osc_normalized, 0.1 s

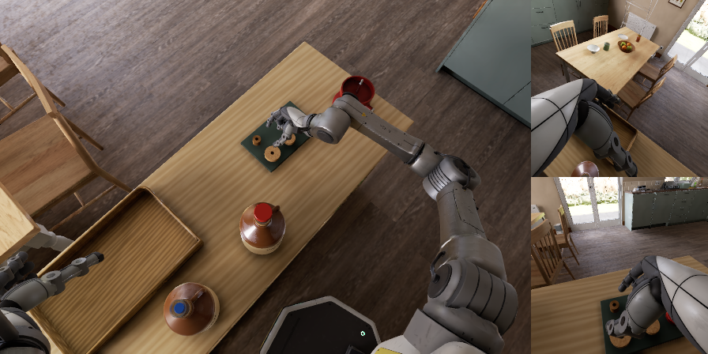R 600 -511 167, 37 43 -82, 71 -70 -4, 37, tips 13 14 134, 16 87 135, 6 47 80, -11 43 71. L 648 48 633, 22 -70 -68, -78 -54 30, 104, tips 9 10 133, 25 -112 135, 7 -113 135, -11 -113 131. Camera 369 -45 1135, 17 -32 -93, -86 -51 2

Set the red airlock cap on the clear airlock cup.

[-0.038, -0.135, -0.057, -0.003, 0.009, -0.052, 0.29, 0.000, 0.000, 0.000, 0.000, 0.000, 0.000, 0.000, 0.000, 0.000, 0.000, 0.000, 0.000, 0.000, 0.000, 0.000, 0.000, 0.000, 0.000, -1.00, 0.000, 0.000, 0.000, 0.000, 0.000, 0.000, 0.000, 0.000, 0.000, 0.000, 0.000, 0.000]
